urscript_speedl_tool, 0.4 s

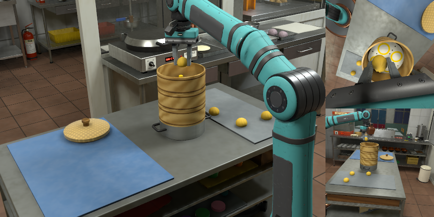R 53 434 1349, 1 100 0, -95 1 31, 38. Base. Camera 736, -2 42 91, 100 4 0

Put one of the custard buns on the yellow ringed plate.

speedl(in_tool([0.010, 0.018, 0.003, -0.01, -0.01, 0.00]), a=5)
rq_move(170)
set_base([0.000, 0.000, 0.000])
